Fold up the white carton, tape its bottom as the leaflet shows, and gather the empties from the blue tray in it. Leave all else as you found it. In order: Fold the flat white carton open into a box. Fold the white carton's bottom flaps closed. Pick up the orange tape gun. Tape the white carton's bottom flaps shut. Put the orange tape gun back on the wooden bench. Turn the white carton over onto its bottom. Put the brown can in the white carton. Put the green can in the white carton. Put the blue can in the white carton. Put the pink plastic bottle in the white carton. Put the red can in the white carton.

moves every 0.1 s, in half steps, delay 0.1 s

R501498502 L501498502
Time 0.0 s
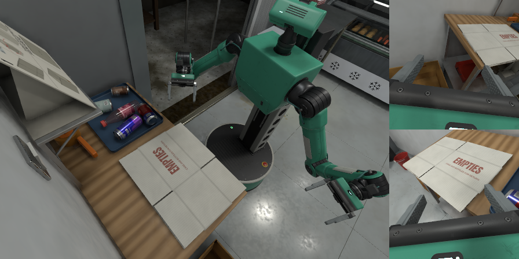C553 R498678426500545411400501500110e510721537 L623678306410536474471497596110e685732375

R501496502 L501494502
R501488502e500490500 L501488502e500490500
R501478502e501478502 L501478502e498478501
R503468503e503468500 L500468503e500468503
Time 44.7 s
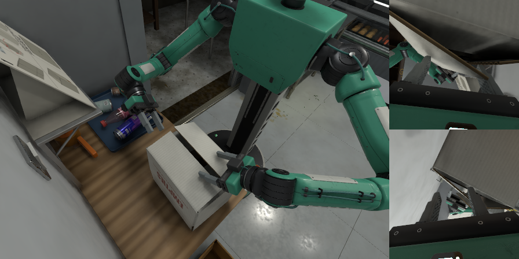C553 R476646355550538422552559562052e471663478 L524646326434552555436500423085e653622301

R401580540513540543500 L507530497502500504500
R397576538516538543503 L510520495506500509503
R391574536517538541500 L514514492511500513500e522516511
R386566533519538538500 L517510492511500516503e522522514
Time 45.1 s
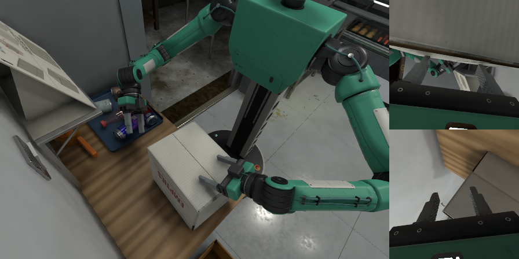C553 R453663364511558419548569555057e469660494 L525649325431545557436501423088e655626302

R382556531522536537500 L517510492511500516500e520528517
R375546532524538538500 L515510491511500516500
R374538533525538536500 L515510491511500516500
R372534537526540535503 L516510493511500516504
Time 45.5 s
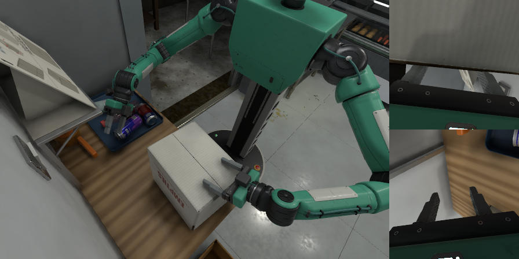C553 R427676372472568432543572554057e468659497 L528649322426529561437501423090e660631306

R373530539530542532500e496504457 L515510495509500515500
R380538544532544529500 L511512497509500515500
R394556547532544524500 L505514499509502512500
R425552538525534517500 L503518502507502511500
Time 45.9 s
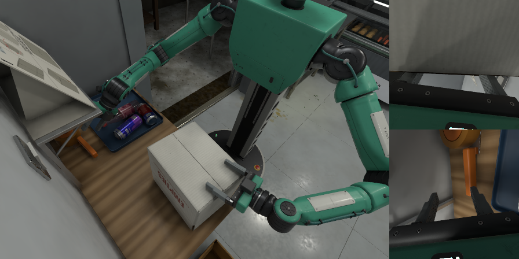C553 R398686383437570466545568557060e467659487 L530649321423511563437501423094e662640311

R468526518512516507500 L502520504505500510500
L503522502503500507500
L503522502499500502500
hold
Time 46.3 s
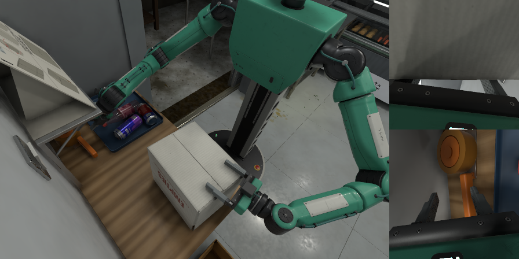C553 R394689385433570474547567558060e467659485 L530648321423502564436501423094e661644313

hold
hold
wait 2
R500500496
hold
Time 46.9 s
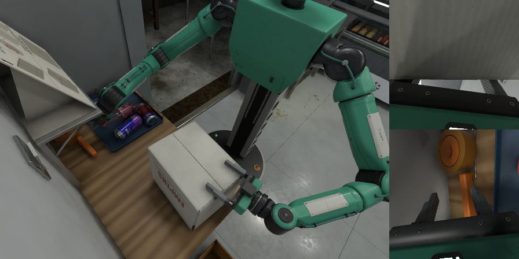C553 R394690385433570474547567558060e467659484 L530648321423502564436501423094e661644313

hold
hold
R486518489511500490497
R471536482521500480500
R466540479522500479500
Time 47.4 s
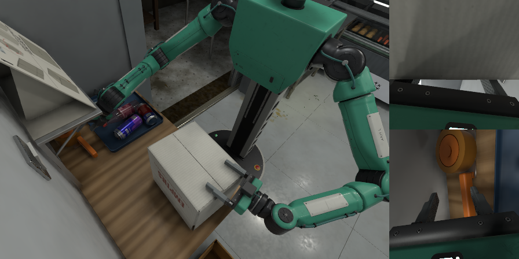C553 R392692384435572476549563560060e467659481 L530648321423502564436501423094e661644313

R471538482522500479500
R478536489524500477500
R487534494522500476500
R496536500525500475500
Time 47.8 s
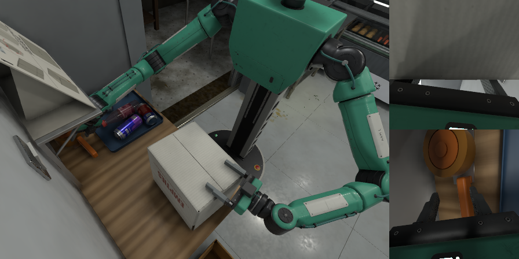C553 R386702380451587492559540570057e463652461 L530648321423502564436501423094e661644313

R502534501525500475500
R502532501525500475500
R502532504521500478500
R503528502518500483500
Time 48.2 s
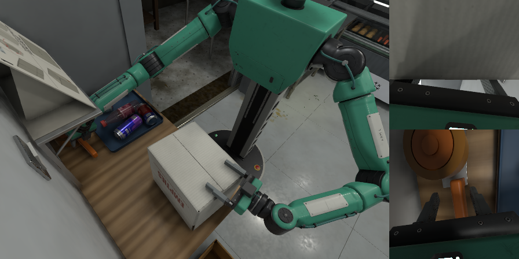C553 R386709380467594506564518575057e463646449 L530648321423502564436501423094e661644313

R501526503516502486500
R503520502512502488500
R505510503507500493500
hold
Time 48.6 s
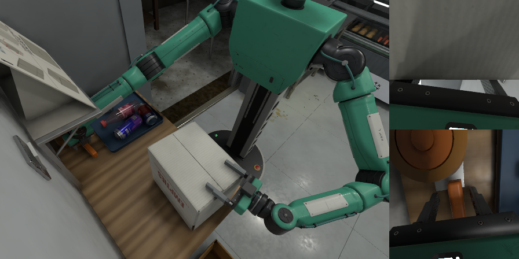C553 R386715381478596517565502576057e465635431 L530648321423502564436501423094e661644313

hold
R502500504500500500460
R502498504500500500460
R503498502499500502460
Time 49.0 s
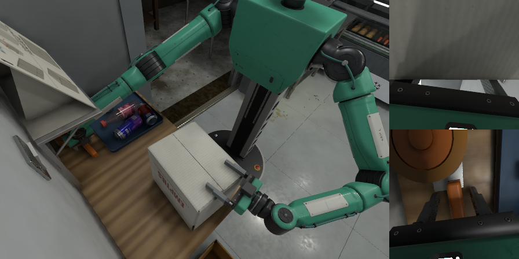C553 R387715381479596518565500576056e466631427 L530648321423502564436501423094e661644313

R503498502499500502466
R502500501500500500500
R502500501
R502498501499500502500
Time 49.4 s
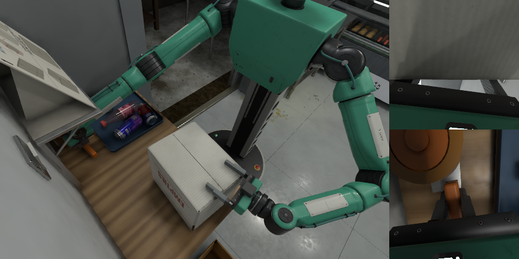C553 R387715381479596518565500576022e466632428 L530648321423502564436501423094e661644313

R498488499493500507500
R498478499487500513500
R500470500486500515500
R501462498483500520500
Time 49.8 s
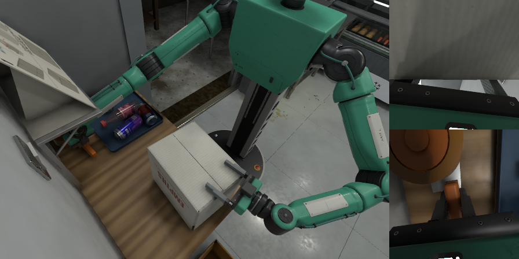C553 R386713381475596513565506576022e464640439 L530648321423502564436501423094e661644313

R500458496480500525500
R499460497476500528500
R499460497474500527500
R501460498474500527500
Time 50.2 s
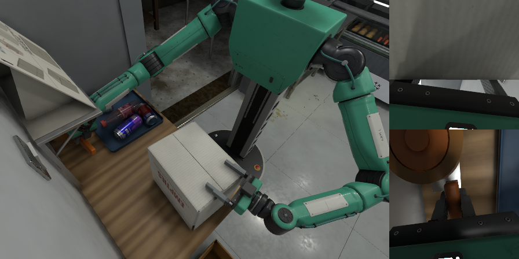C553 R386704380457590497561532572022e463651460 L530648321423502564436501423094e661644313

R503458499476500528500
R505458503479500527500
R509456505478500524500
R511454509478500524500
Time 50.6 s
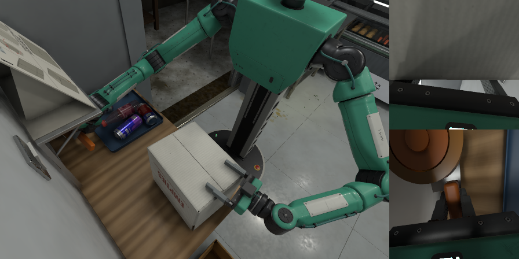C553 R386697380442580483554553565022e464655470 L530648321423502564436501423094e661644313

R511454509478500524500
R509466505486498519500
R504484500495498509500
hold
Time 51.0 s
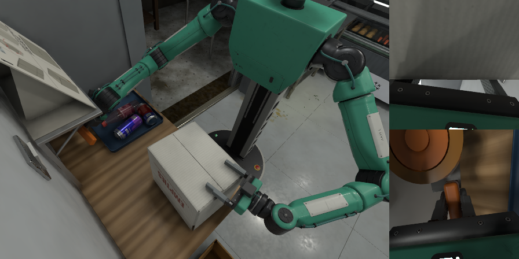C553 R388688382431566471544570556022e466658482 L530648321423502564436501423094e661644313

hold
R533458515476496504500 L502514504e499512506
R565418532451492503500 L502508504e496514507
R582402543443490498500 L503506507497506498500e487514506
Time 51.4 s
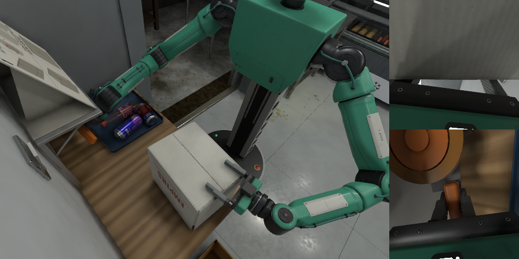C553 R390685383431564466543574551022e467659486 L530648321423502564436501423094e661644313

R581402540445490490500 L499506509497510501500e476514502
R576406533447492479500 L496506507497512501500e471512498
R569406526448496470500 L494508506498514499500
R563414524452498464500 L494508506498514499500
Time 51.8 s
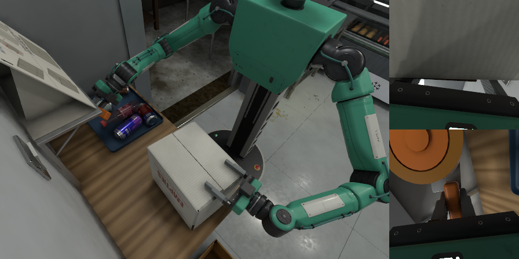C553 R409662392440548436551585515022e473658513 L529648322427503569431500427094e656647313

R561422523458500458500 L495508504498514499500
R551428520463502454500 L496508507497514501500
R541434513468504450500e507504507 L497508505497512501500
R531438507471506447500 L497512505
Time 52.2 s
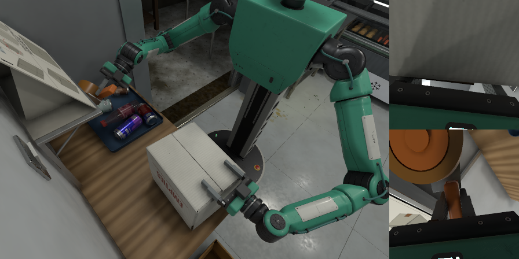C553 R419647396453543423574567492022e476657519 L528648322434503575425500434094e652647312

R523438505475508445500 L498516503498504499500
R513438501481512444500 L500518504
R508436502486516442500 L502520504
R501432503494524449500 L502522504
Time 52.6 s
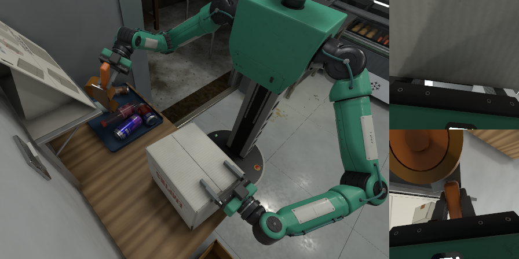C553 R424634397466545417593527476022e474657515 L528648322436503577423501436094e650648312

R498430503499532460500
R494430506501542472500
R492436509501550487500
R492442509496552507500
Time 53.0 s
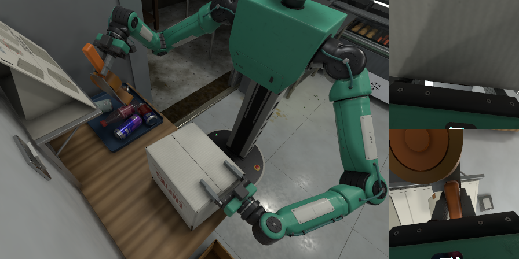C553 R424620398463554424589496454022e465652505 L528649322436502577423501436094e649648312

R492448509488548523500
R495450509479540534500
R501456510476528539500
R503472507485514528500
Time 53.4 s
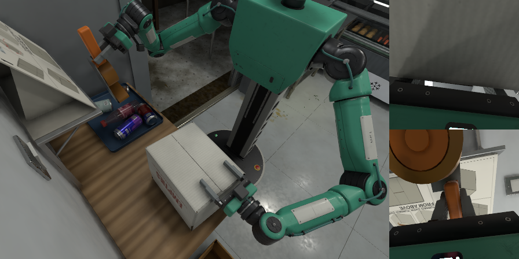C553 R422607400429536440565502424022e465654499 L528649322436502577423501436094e649648312

R503488502495504511500
R500496500
hold
hold
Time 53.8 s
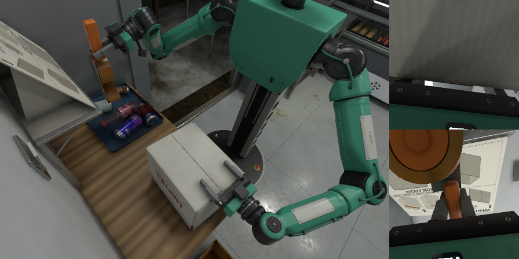C553 R422605401424527441562504422022e466655499 L528649322436502577423501436094e649648312

L500520504
R503498499500500500500 L497520505 B499501500
L496520507 B499502500
L496520507 B498503500
L493520507 B498504500
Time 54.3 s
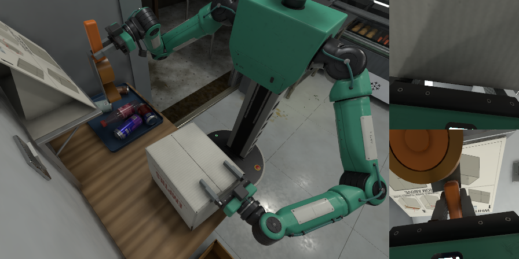C553 R423605401424527441562503422022e466655499 L528649322436502577423501436094e649648312

L490520508 B497505500
L489520507 B496505500
R500498500 L486520508 B496506501
L485520509 B496506501
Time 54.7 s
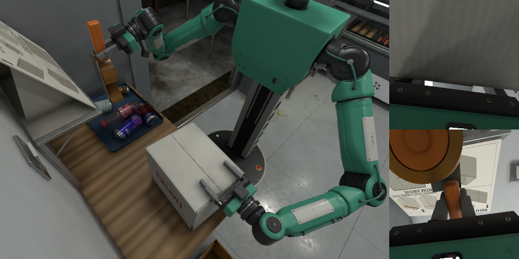C553 R426605400424527441562504422022e469655498 L528649322436502577423501436094e650649312

L483520508 B495507500
L481520507 B495508500
L480520509 B494509500
L478520510e478502498 B494509501
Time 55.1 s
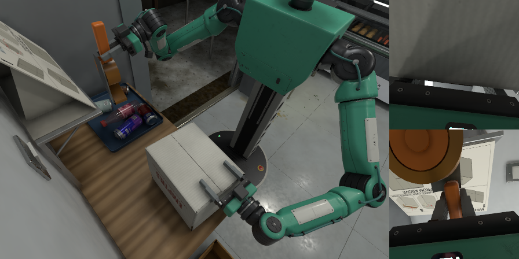C553 R430605399424527441562503422022e472655498 L528649322436502577423501436094e650649311

L477520511e475502499 B493510501
L475520510e474506500 B493511500
L475520510e473506502 B493511500
L474520512e470506503 B493511501
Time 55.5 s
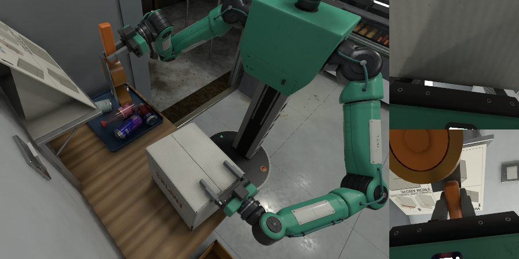C553 R435605398424527441562503422022e477655496 L528649322436502577423501436094e650650310

L470520510e467506503 B492512501
L469520509e467506503 B491513500
L469520512e467506503 B492513500
L469520512e467506503 B492513501
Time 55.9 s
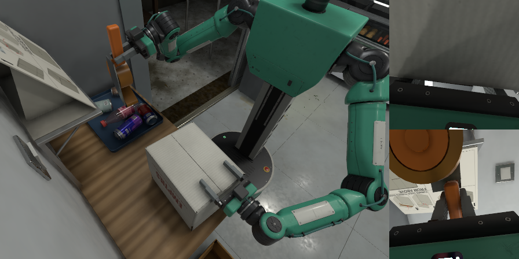C553 R442605397424527441562504422022e485655495 L528649322436502577423501436094e651650309

L467520512e465504504 B491514501
L468520510e465504504 B491514501
L468520510e464504506 B491514501
L468520510e464504506 B491514501
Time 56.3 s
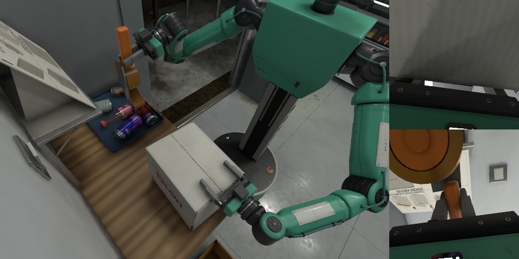C553 R449605395424527441563503422022e492655493 L528649322436502577423501436094e651650308

L468520510496500500500e464502506 B490514500
L466520509e464502506 B490514501
L467520512e462502507 B491514501
L467520512e462502507 B491514501
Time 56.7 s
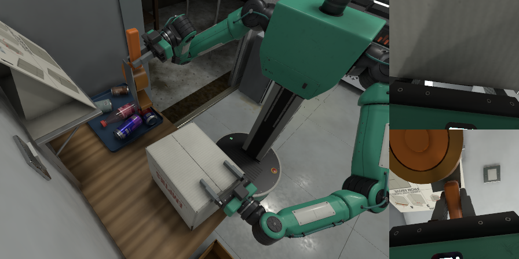C553 R456605393425527440563503422022e498655492 L528649322436502577423501436094e651650308

L466520509e464500508 B491514500
L466520509e461500509 B490514500
L466520512e464500508 B491514501
L466520512 B491514501
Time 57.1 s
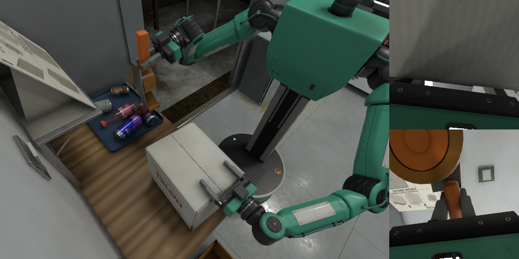C553 R463605392425527440563504422022e505655491 L528649322436502577423501436094e651649308

L468520510497500498500 B491514501
L468520510 B491514501
L470520510 B491513500
L471520508 B492512500
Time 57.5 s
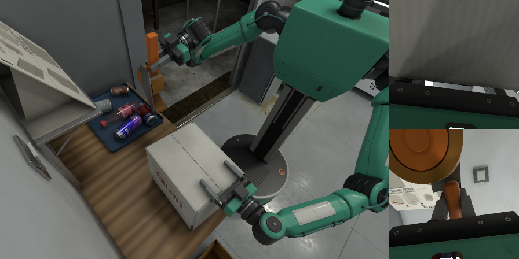C553 R471605390425527440563503422022e512655489 L528649322436502577423501436094e651649308

L472520511 B492512501
L472520511 B492512501
L473520509 B492511500
L476520508 B493511500
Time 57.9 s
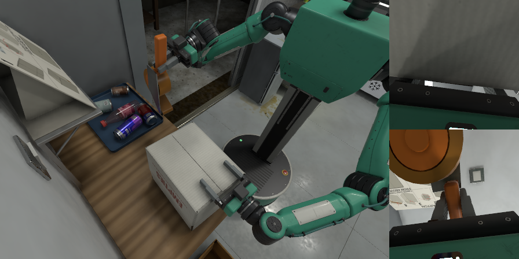C553 R478605389425527440563504423022e519655488 L528649322436502577423501436094e651647309

L476520508 B494510501
L477520509 B494510501
L480520506 B494509500
L481520507496500500500 B494508500
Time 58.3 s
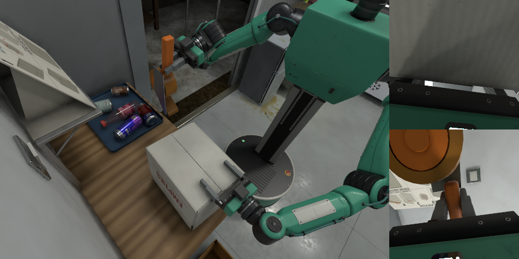C553 R482605388425527440563503423022e523655486 L528649322436502577423501436094e651646310

L484520506 B495507500
L484520506 B496507501
L487520506 B496506501
L490520505e485494505 B496505500
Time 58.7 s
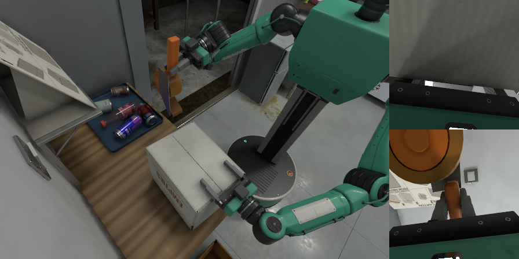C553 R486605387425527440563503423022e527655486 L528649322436502577423500436094e650645311

L492520505e488494504 B497505500
L492520505e487498506 B498504500
L495520504e488502507 B498503500
L496520502e492500505
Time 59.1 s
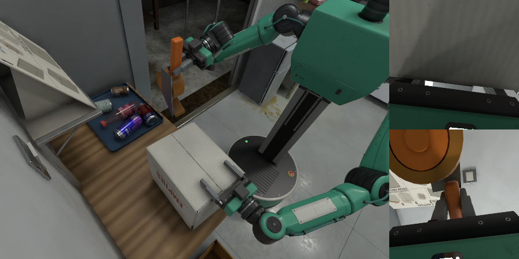C553 R488605387425527440563504423022e530655485 L528649322436502577423500436094e650643311

B499501500
L501520503
hold
hold
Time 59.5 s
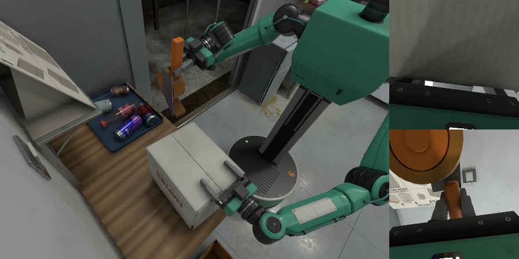C553 R489605387425527440563503423022e530655485 L528649322436502577423500436094e650643311

R487510482 L502504501500500500500
R473524461 L502510501
R462536438 L500516500
R461540423 L502520501
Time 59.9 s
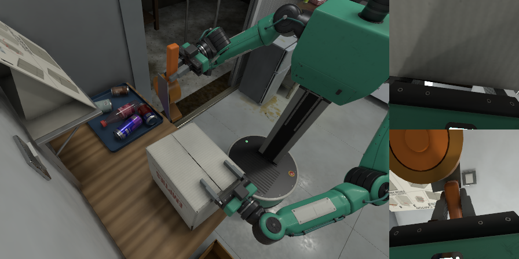C553 R483610379425527440563503423022e531657480 L528648322436501577423501436094e650643312

R478532419 L503520502
R497520427
R515508443 L503520502
R524500458
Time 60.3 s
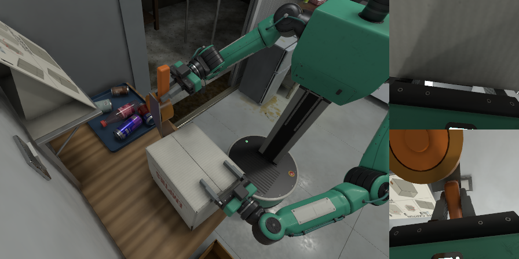C553 R480616365425527440563504423022e532660470 L528649322436501577423501436094e650643312

R520492477
R511486490
R508474495
R508458495
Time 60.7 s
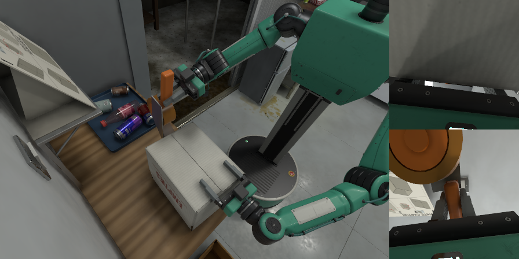C553 R483614361424528441563508422022e532659464 L528649322436502577423501436094e650643312

R508450491495498497500
R510450488497498498500
R515454484500498500500e484476469
R522458476502498504500e485476467
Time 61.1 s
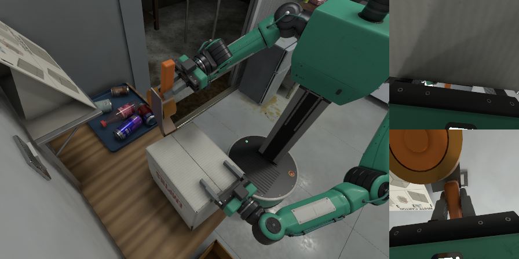C553 R483605360424528442563510423022e528655459 L528649322436502577423501436094e650643312

R533472464506498506500e492480457
R540488452512500510500e498486451
R543500447516500512500e502490452
R545508448516500515500e504490453
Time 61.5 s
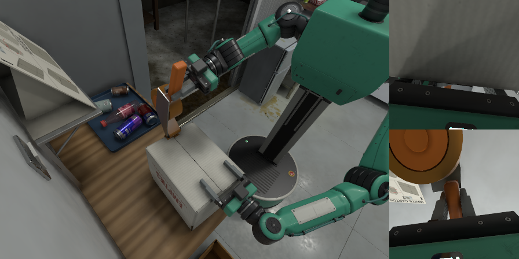C553 R490600352422527444562520424022e526650450 L528649322436501577423501436094e650643312

R546510446516500515500
R549512439517500514500 L504514500
R553514432517500511500 L505486496
R557514430516498512500 L509458494498496499488
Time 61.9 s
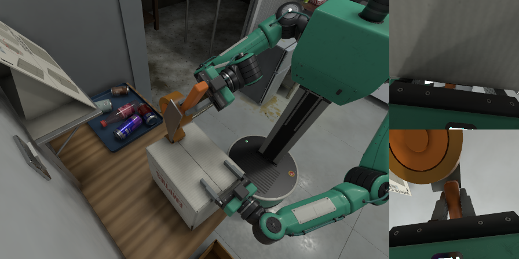C553 R502601338418525448557540429022e528646435 L528648322436502577423501436094e650643311

R557514432512498510500 L518456502499478502500e561514475
R559514438509500508500 L526480514499456502486e599542478
R559512441507500507500 L532496520501446503500e608548486
R554512442508500505500 L532498520501446503488e596530488
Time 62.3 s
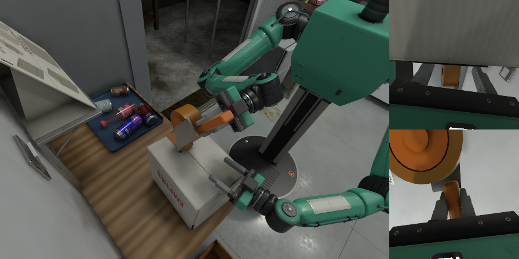C553 R514604323416523450553553434022e533644422 L532643324418502557443500418070e669649306

R543512447508500505500 L526500519501450503500e575502479
R541512450507500504500 L520498517501454503500e553458458
R537510457505498503500 L517494518501462503488e525404435
R533508464502498501500 L519494515500470504500e500376433
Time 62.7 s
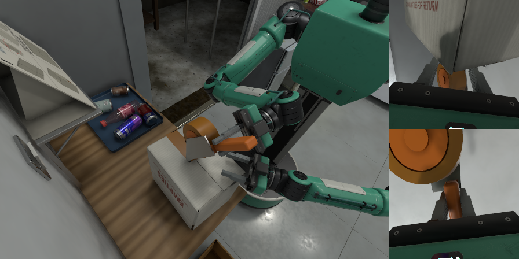C553 R522605313415522452551560438022e537641414 L537643327404501528472500404048e680646301

R527506469500500500500 L518500509501474503500e486394455
R528506468500500500500 L516506508500474500500e481432478
R537506460502500501500 L512520508498480499500
R548508447503500502500e537482453 L508530505500486500500
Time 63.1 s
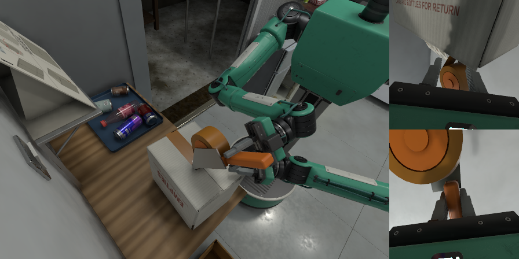C553 R530607303415521453549564441022e544639404 L541645329400500507493500400046e679623290

R555510436504500505500e543478447 L505536503
R557512432506500506500e550476444 L502536501
R555512436506500506500 L501524503
R551512438507500504500 L501524503
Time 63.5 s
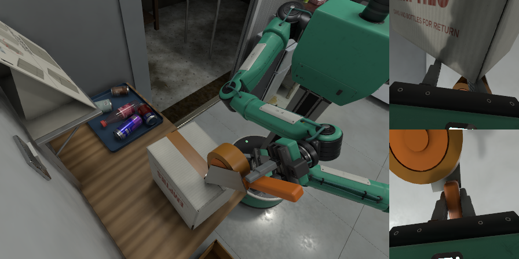C553 R543609289413519454545570445022e554633393 L541649329400498504496499400046e679627291

R542510446508500505500
R534508455507498504500
R522508469503498502500
R516512479502500504500 L501524503
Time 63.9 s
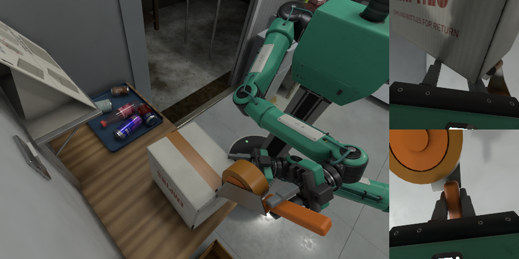C553 R550611279413518455542575449022e562630386 L541649329400498504496499400046e678627291

R509518489
R503518495503500502500
R499514502505500503500
hold
